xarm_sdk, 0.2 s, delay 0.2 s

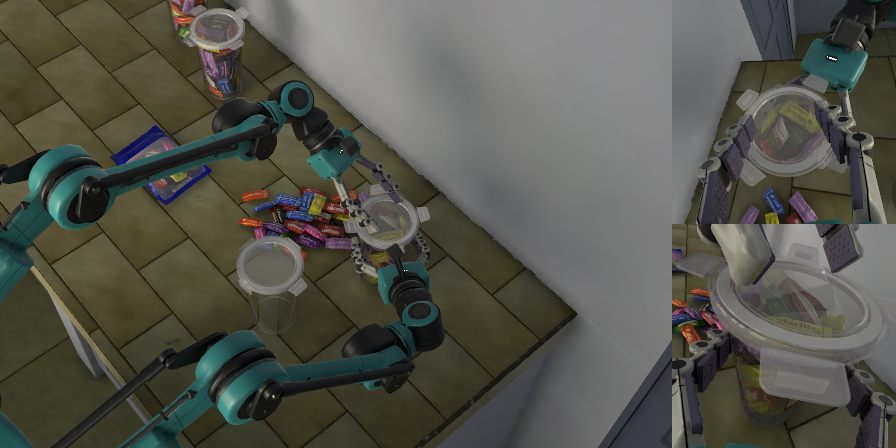R 817 -18 119, 44 83 -35, 88 -47 0, 96. L 813 -10 211, 20 -76 -61, -97 -26 0, 70. Camera 110 -668 1549, 38 42 -82, 76 -65 2
right.set_servo_cartesian([817.0, -17.5, 118.6, -179.7, -69.3, 61.7])
right.set_gripper_position(703)
left.set_servo_cartesian([813.4, -10.2, 210.5, 179.6, -52.2, -74.7])
left.set_gripper_position(511)

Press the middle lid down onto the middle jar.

right.set_servo_cartesian([816.8, -17.5, 118.7, -180.1, -69.2, 62.1])
right.set_gripper_position(631)
left.set_servo_cartesian([795.8, 44.6, 271.2, 179.7, -52.5, -71.4])
left.set_gripper_position(848)
